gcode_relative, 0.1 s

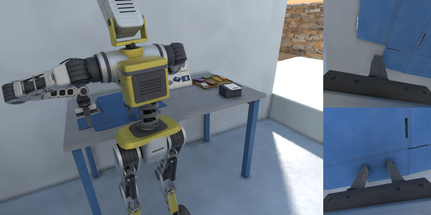R 301 -57 15, 0 0 -100, -3 -100 0, 50. L 307 219 39, 0 0 -100, -2 -100 0, 0. Base. Camera -783 276 575, 82 -39 -42, -46 -88 -8

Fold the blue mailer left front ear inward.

T1 G91 G1 X0.0 Y0.0 Z0.0 A0.0 B0.0 C0.0 S50.3
T2 G91 G1 X-0.3 Y-0.6 Z-8.0
